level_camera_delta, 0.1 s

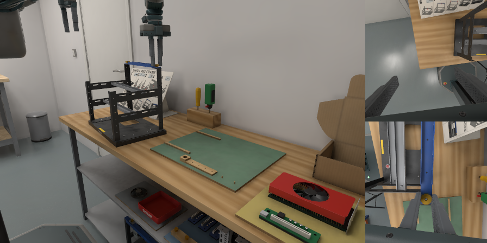R -120 80 1099, 0 100 0, 87 0 50, 23. L -633 -88 1422, 0 100 0, 70 0 -71, 128. Base. Camera 1219, 0 31 95, 100 0 0

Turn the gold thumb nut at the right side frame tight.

R499500500500477500510 L500500500500500500500 B500500500
